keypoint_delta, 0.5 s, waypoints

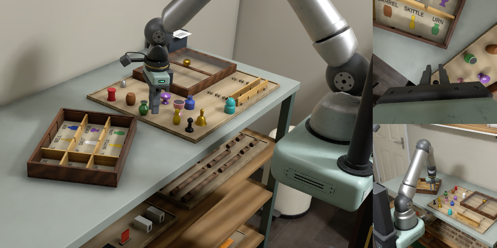R -30 744 1469, 0 100 0, -30 0 95, 18. Camera 834, 4 47 88, 100 -8 0

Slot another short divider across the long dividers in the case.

R637500644511499505489500493
